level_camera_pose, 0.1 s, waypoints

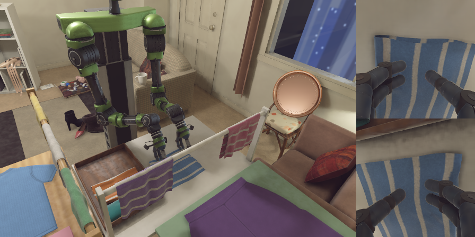R -50 936 869, 11 98 -16, -53 19 83, 27, tips 0 -23 145, 12 21 146, -12 21 146. L 80 936 965, 12 98 -16, 59 -20 -78, 27, tips 0 22 146, 12 -22 147, -12 -22 147. Base. Camera 1004, 3 59 80, 100 -5 0
R487734467511598484447519583027t500500500i500500500m500500500 L520734491512598484559480422027t500500500i500500500m500500500 B500500500

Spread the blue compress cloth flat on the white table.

R502734445503600496447505585027t500501500m500499500 L535734471503600496561495421026t500499500
